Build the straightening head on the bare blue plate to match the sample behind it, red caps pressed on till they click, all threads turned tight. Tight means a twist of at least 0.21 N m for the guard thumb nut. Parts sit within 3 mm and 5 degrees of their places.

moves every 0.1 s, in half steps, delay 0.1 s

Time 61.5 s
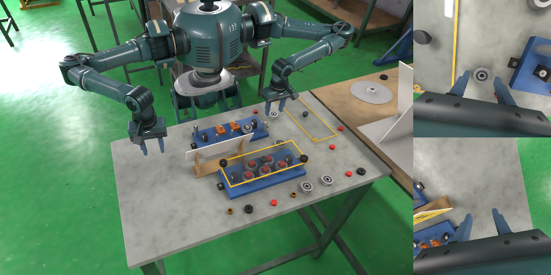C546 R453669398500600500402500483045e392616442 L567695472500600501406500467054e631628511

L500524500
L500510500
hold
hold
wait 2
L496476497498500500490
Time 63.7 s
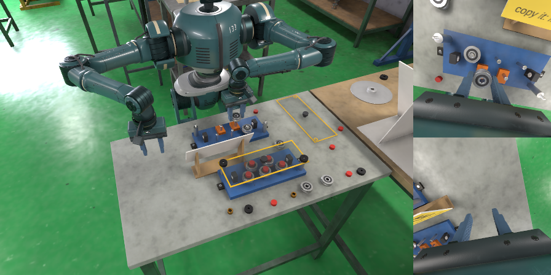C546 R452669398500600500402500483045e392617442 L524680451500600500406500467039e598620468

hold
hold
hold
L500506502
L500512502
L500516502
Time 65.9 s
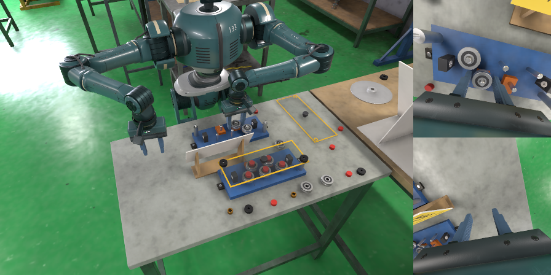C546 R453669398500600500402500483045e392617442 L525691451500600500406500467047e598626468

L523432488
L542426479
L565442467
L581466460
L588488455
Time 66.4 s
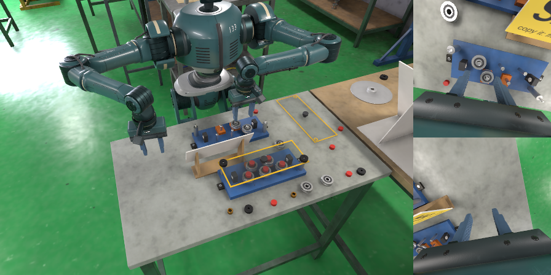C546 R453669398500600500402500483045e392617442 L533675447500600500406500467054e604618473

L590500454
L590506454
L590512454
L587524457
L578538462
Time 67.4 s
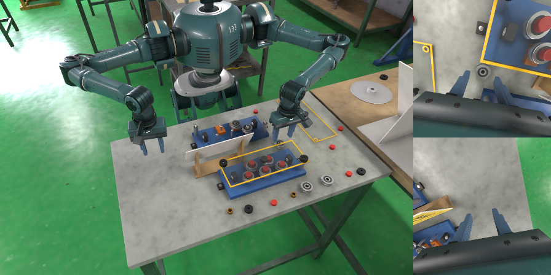C546 R453669398500600500402500483045e392617442 L567688429500600500406500467054e617626485

L500504500
L500502500
hold
hold
L498516500
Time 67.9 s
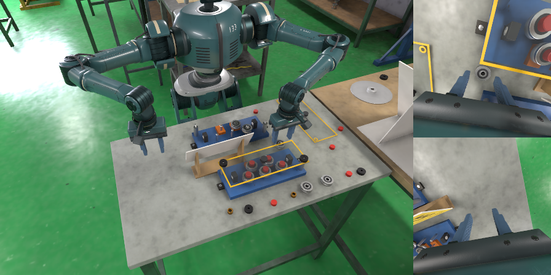C546 R453669398500600500402500483045e392617442 L567689429500600500406500467054e617626485

L498532498
L498540500
L500534500500500500479
L500524500
hold
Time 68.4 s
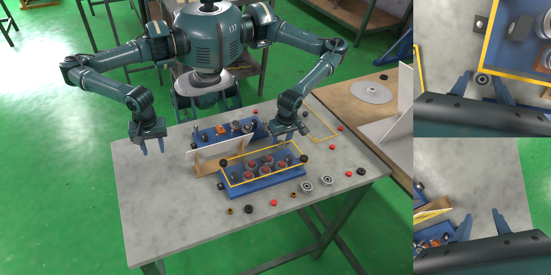C546 R453669398500600500402500483045e392617442 L566697429500600500406500466048e616630485

hold
hold
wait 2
L493476503500500500490
L483450505
L457434510
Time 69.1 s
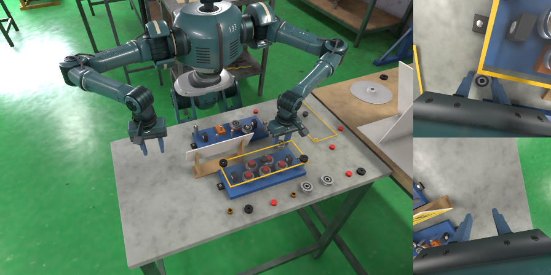C546 R453669398500600500402500483045e392617442 L566696429500600500406500467039e616630485

L434438516
L414452523
L408470526
L405480527
L403484527e449484456
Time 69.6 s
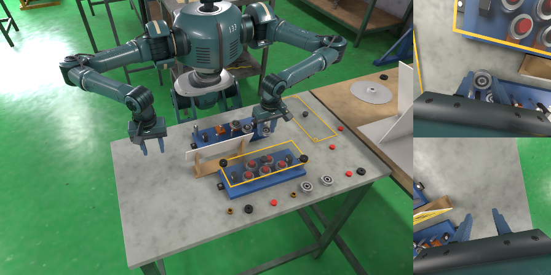C546 R453669398500600500402500483045e392617442 L549683434500600500406500467039e611624478

Re500494500 L401484529e441486457
L401484529
L401484528
L403488527
L414494523
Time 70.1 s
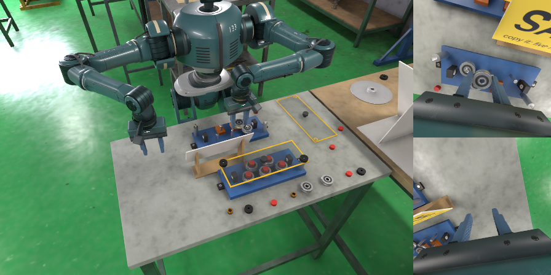C546 R453669398500600500402500482045e392616442 L524679442500600500406500467039e595621466

L431504520
L461510513
L487512504
L500508500
hold
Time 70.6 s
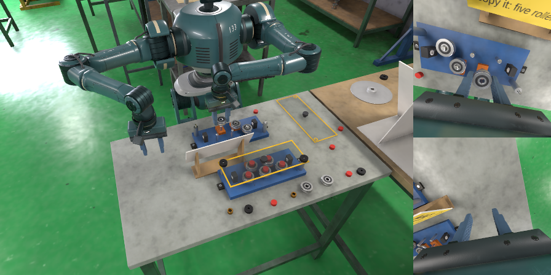C546 R453669398500600500402500482045e392616442 L509680446500600501406500467039e584622461

L500500500
hold
hold
L500506500
L500512500
L500516500
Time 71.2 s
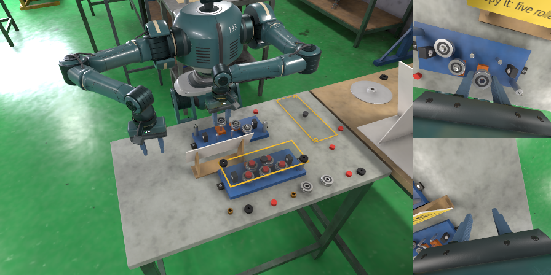C546 R453669398500600500402500483045e392616442 L510682446500600500406500467039e584623461

L500516500
L500518500
L500520500
L500526500
L500530500
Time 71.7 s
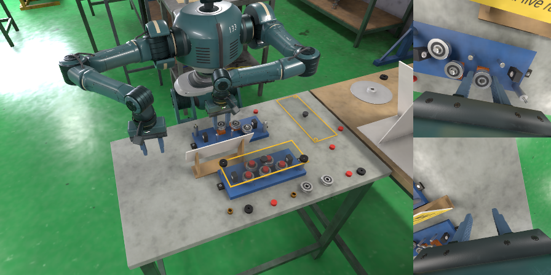C546 R453669398500600500402500483045e392616442 L510686446500600500406500467039e584625461

L500524500
L500514500
hold
hold
hold
L500504500498500500510
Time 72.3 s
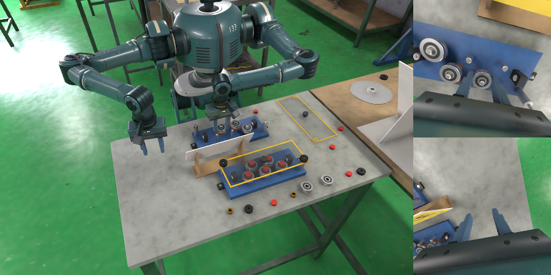C546 R453669398500600500402500483045e392616442 L509690446500600500406500467039e583627461

L500504500500500500508
L500504500500500500500
L500500500
L500484500
L502456500
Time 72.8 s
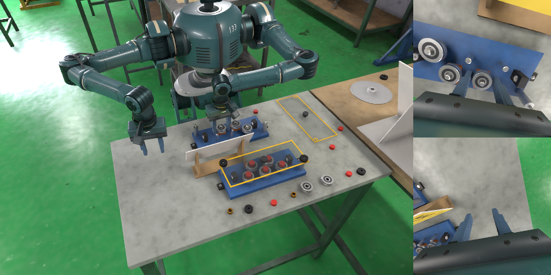C546 R453669398500600500402500483045e392616442 L509691446500600500406500467047e583628461

L515428497500500500487
L536414494
L563426489
L588456484
L606488479
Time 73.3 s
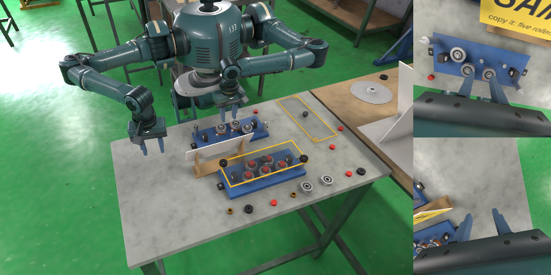C546 R452669398500600500402500483045e392616442 L519673444500600500406500467034e590619464

L612508480
L613516480
L609518482
L612518480
L612518480
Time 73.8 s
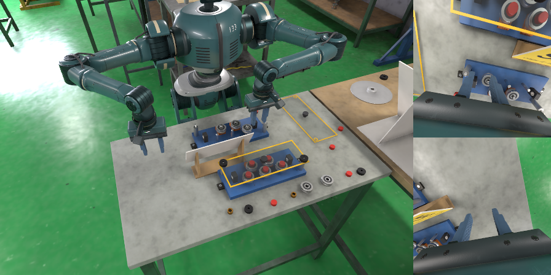C546 R453669398500600500402500483045e392616442 L547676439499600500406499467034e610621477

L612518480
L612518480e541502554
L612518480
L612518480
L612518480
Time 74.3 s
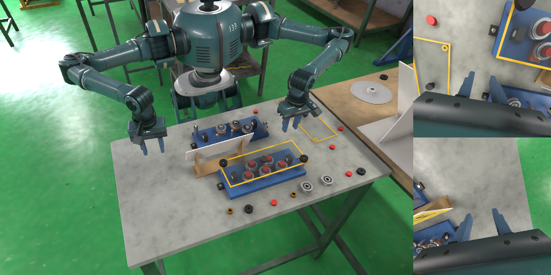C546 R453669398500600500402500482045e392615442 L579681432500600500406499467034e623623494

L610516480
L610516480
L610518480500498498500
L605522481
L592528485
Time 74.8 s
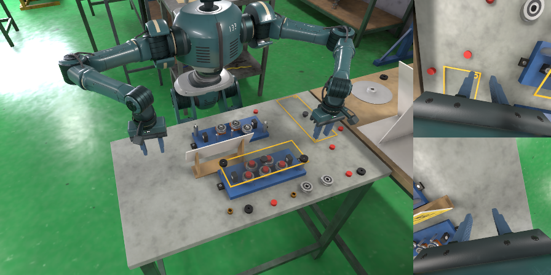C546 R453669398500600500402500482045e392615442 L605685427500600500406500466034e626625500

L563526489500500500500
L530520493
L505512497
L498508500
hold
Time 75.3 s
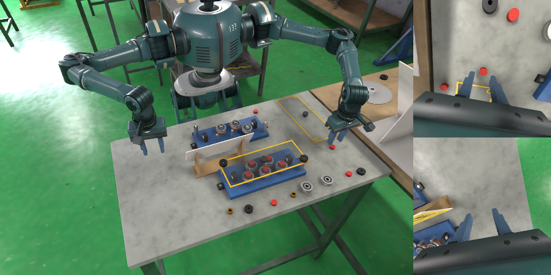C546 R453669398500600500402500483045e392615442 L616690425500600500406500466034e626627500

hold
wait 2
L499514496
L499526494
L499534494
L500530498500502500479
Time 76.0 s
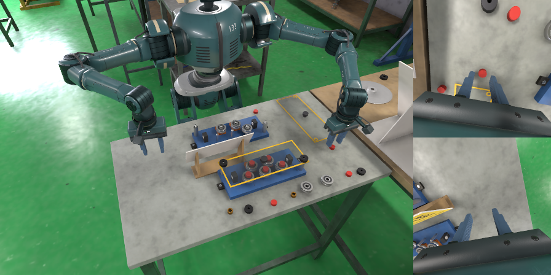C546 R453669398500600500402500483045e392615442 L616694424500600500406500466034e625629499

L500520500
L500510500
hold
hold
L475494505
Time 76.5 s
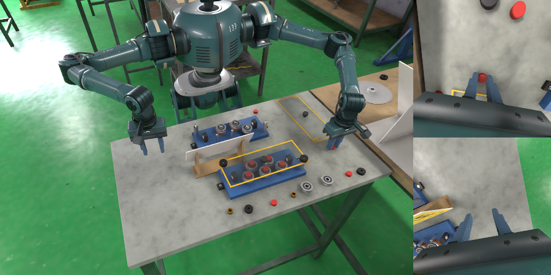C546 R453669398500600500402500482045e392615442 L616697424500600500406500467019e625630498

L449486513
L423474518500500500490
L409468522500498500500e502482500
L402464523e498480491
L402464525e494482487
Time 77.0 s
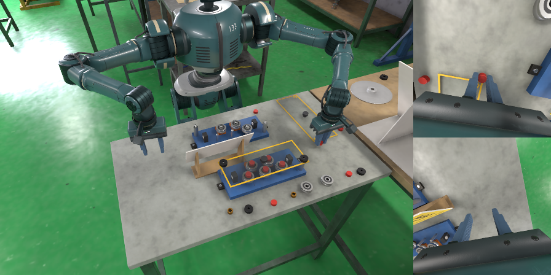C546 R453669398500600500402500483045e392616442 L601693428500600499406500466019e626628499

L402464525
L400466524
L400466524
L402466525
L402466525
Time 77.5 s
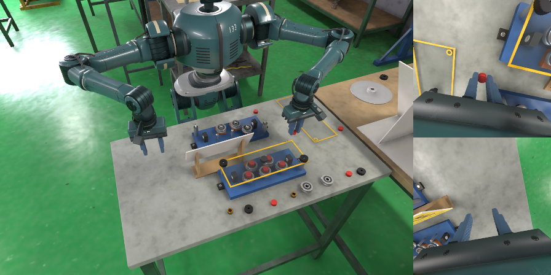C546 R453669398500600500402500483045e392616442 L576684434500600500406500466019e623625494

L402466523
L400466522
L402466525
L400468524
L404478523e448478450
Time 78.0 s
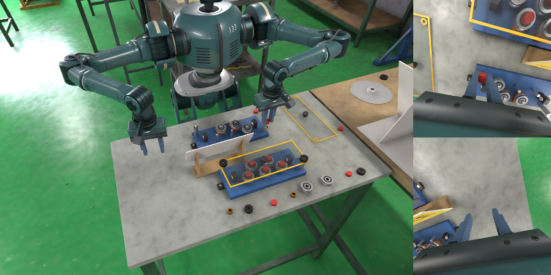C546 R453669398500600500402500483045e392616442 L548674442500600500406500466019e611620479

L432514516
L462546509
L485548505500500502500
L496528501
L500512500
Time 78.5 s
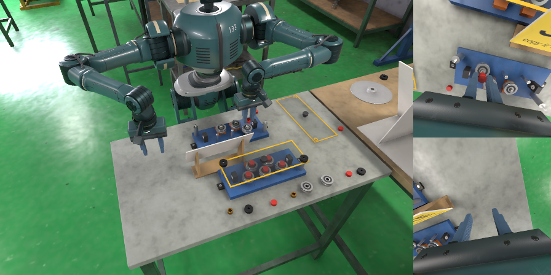C546 R453669398500600500402500482045e392616442 L535679445500600500406500466019e605622473

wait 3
L500500500
hold
hold
L500504500
L500508498
L500514498
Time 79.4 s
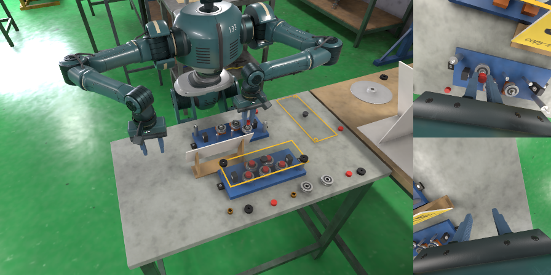C546 R453669398500600500402500483045e392616442 L535681445500600500406500466019e605623473

L498516500
L498518502
L500518500
L502520500
L500520500
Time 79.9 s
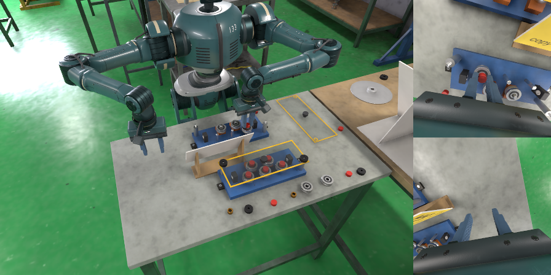C546 R453669398500600500402500483045e392616442 L535685445500600500406500466019e605625473

L500516500
L500514500
L500506500
L500498500
L500496500
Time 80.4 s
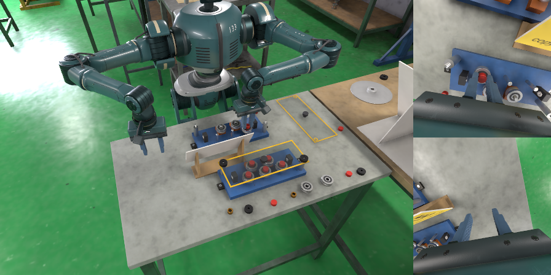C546 R453669398500600500402500482045e392616442 L535685445500600500406500466019e605625473

hold
L500494500
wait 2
L500498500
L500500500498500500510
L500500500500500500508
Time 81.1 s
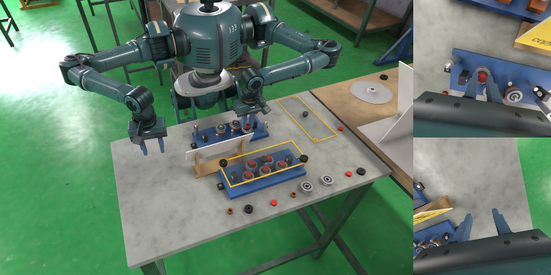C546 R453669398500600500402500483045e392616442 L535685445500600500406500466019e605625473

hold
L500500500500500498500
hold
hold
hold
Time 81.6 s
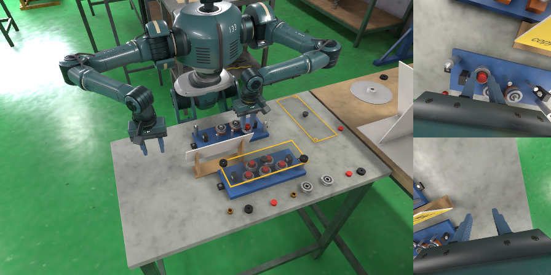C546 R453669398500600500402500483045e392616442 L535685445500600500406500466027e605625473

hold
L500496500
L500474500
L504448501500498500507
L522434502500490500500
L544438502500482500500
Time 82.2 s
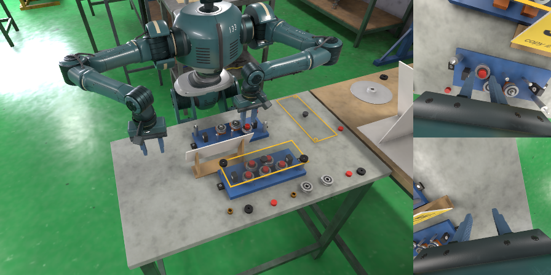C546 R453669398500600500402500483045e392616442 L536678445500600500406500465034e605622473

L568466505500472500500
L584496505500466500500
L590514507500464500500
L590516507500462500500
L590516507502462500500
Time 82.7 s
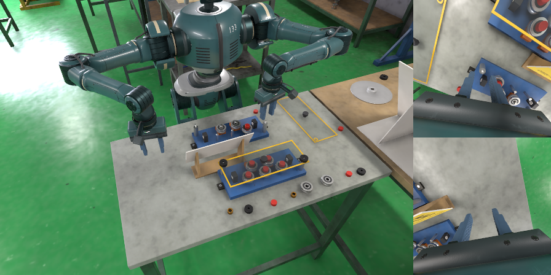C546 R453669398500600500402500483045e392616442 L555674446500600499419500441034e617620486

L590514507502462500500e541502566
L591514505500464500500
L589514504498464498500
L588516506500462498500
L590514507500462500500
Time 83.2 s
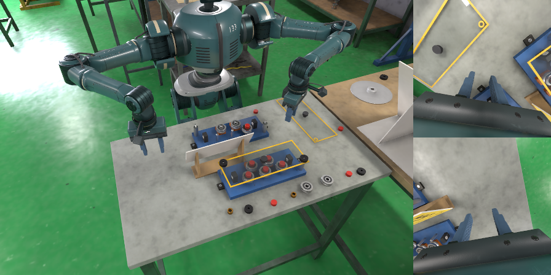C546 R453669398500600500402500483045e392616442 L579678447500600500443500418034e628622503

L590514507500462500500
L590516507500464498500
L590516507500464498500
L591514505500464500500
L591514505500462500500
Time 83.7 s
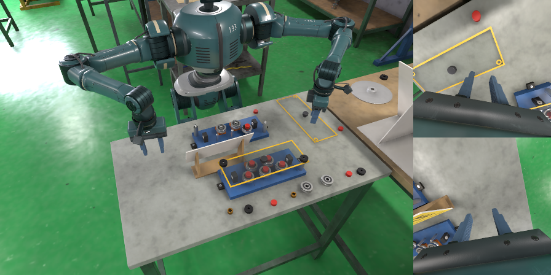C546 R453669398500600500402500483045e392616442 L602681448500600500474500403034e632624517

L588514506500462498500
L590514507500462498500e505498525
L588516506500464500500e503496519
L579520504500468500500
L562526503500474498500
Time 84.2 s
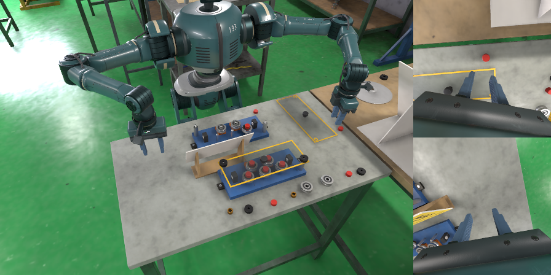C546 R453669398500600500402500483045e392616442 L626685449499600500507500400034e633624524

L538524503498484498500
L514518501
L502510500
hold
hold
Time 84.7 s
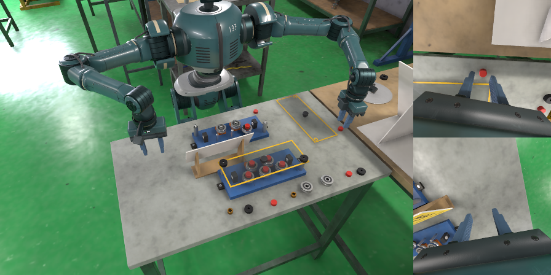C546 R453669398500600500402500483045e392616442 L632690450500600500517500401034e633626525

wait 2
L498514498
L499528496
L499536496
L500532498500500500479
L500520500
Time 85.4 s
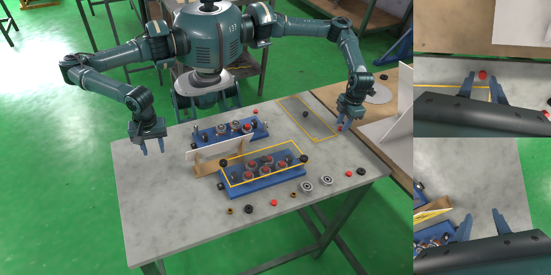C546 R453669398500600500402500483045e392616442 L632695449500600500517500401034e633627524

L500510500
hold
hold
L488476500502504500500
L469452500502510500490
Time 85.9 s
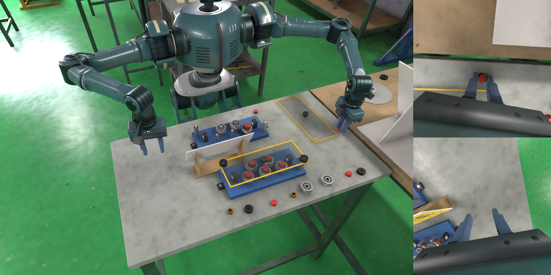C546 R453669398500600500402500482045e392616442 L632697449500600500517500401019e633628524

L441442499500520500500
L414450500500528500500
L398464500500532502500
L392474500500534502500
L390480502500536502500e496490467
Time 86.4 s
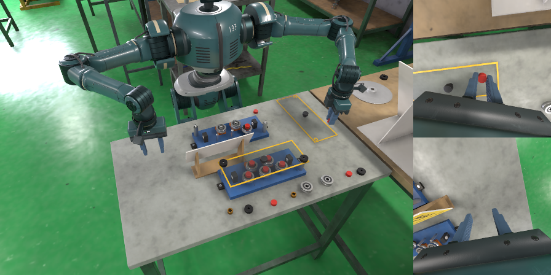C546 R453669398500600500402500483045e392616442 L616686449500600500498500400019e633625523

L390480500502536500500e492488458
L392480500502536500500e489492449
L390482500500536500500e486494445
L392482500500536502500e481488439
L390480500500536502500e476488432
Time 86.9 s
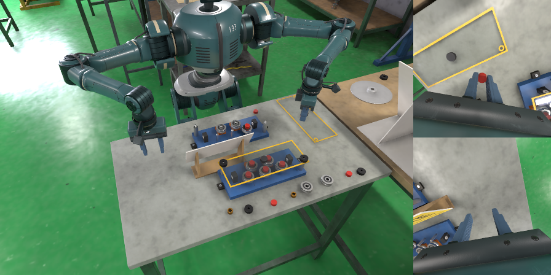C546 R453669398500600500402500483045e392616442 L584680450501600500463500407019e630622508

L390480502500536502500
L392480500500534500500
L390480500500534500500
L390480500502536500500
L392480500500536502500
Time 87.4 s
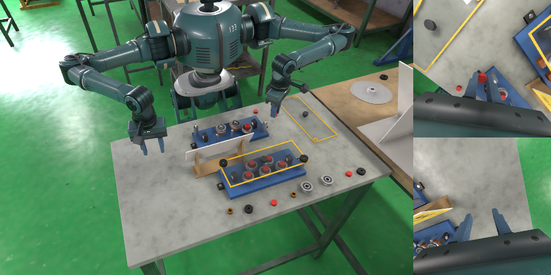C546 R453669398500600500402500483045e392616442 L559675451501600500439500421019e622620492

L392482500500536502500e435484425
L390488502500536502500
L394496501500534500500
L421524500500526500500
L451548501500516502500
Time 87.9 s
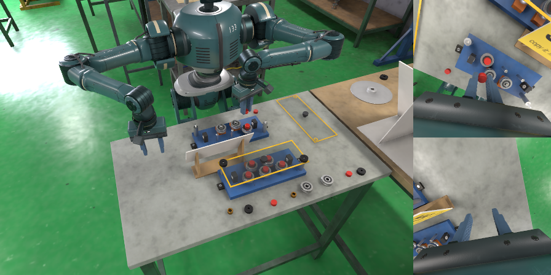C546 R453669398500600500402500483045e392616442 L531672451501600500417501445019e603617472

L482546501
L496526499
L500512500500500500500
hold
hold
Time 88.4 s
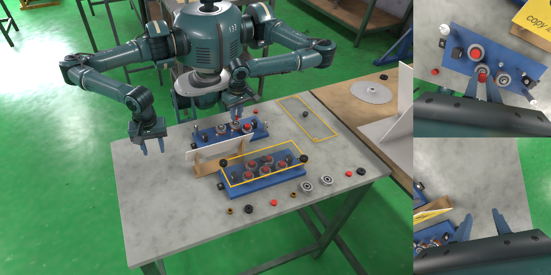C546 R453669398500600500402500482045e392616442 L524680451500600500413500451019e598622468

hold
hold
L500506500
L500512500
L500518500
L500518500
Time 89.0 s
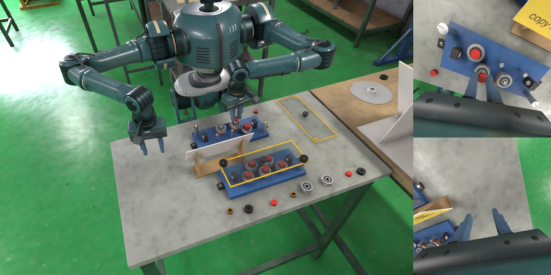C546 R453669398500600500402500483045e392616442 L524682451500600500413500451019e598623468

L500518500
L500518500
L500518500
L500518500
L500516500
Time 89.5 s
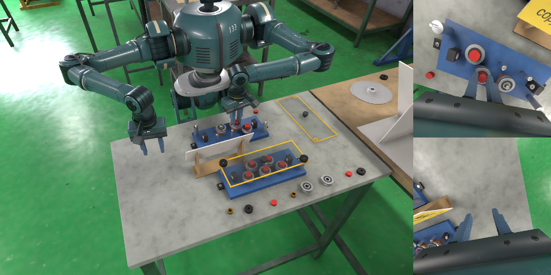C546 R453669398500600500402500483045e392616442 L524686451500600500413500451019e598625468

hold
L500508500
L500500500
L500498500
L500496500
